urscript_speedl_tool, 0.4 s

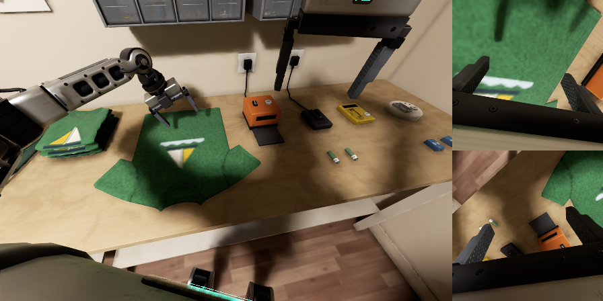R 150 128 254, 0 100 0, -98 0 21, 110. L -165 354 477, 34 93 13, 88 -36 31, 110. Base. Head 12 49. Camera 428, 0 76 66, 100 0 0

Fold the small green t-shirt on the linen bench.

speedl(in_tool([0.000, 0.000, 0.000, 0.00, 0.00, 0.00]), a=5) # right
rq_move(0) # right
speedl(in_tool([0.046, 0.127, 0.032, 0.37, 0.34, 0.37]), a=5) # left
rq_move(0) # left
set_base([0.000, 0.000, 0.000])
set_head([0.00, 0.00])
